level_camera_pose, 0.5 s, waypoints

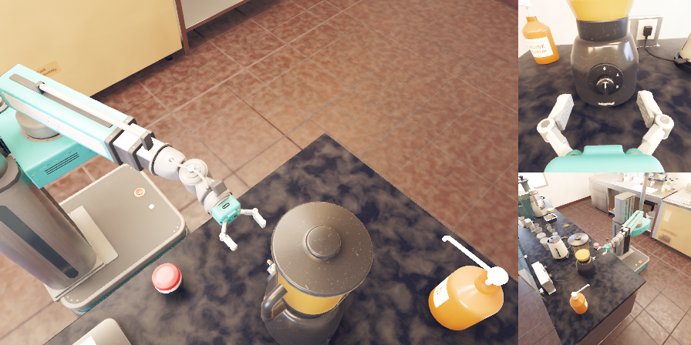R -17 765 353, 66 7 -75, -75 0 -66, 70. Camera 890, 0 83 56, 100 0 0
R496691338566507425425500434070

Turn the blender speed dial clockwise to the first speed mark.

R496702338
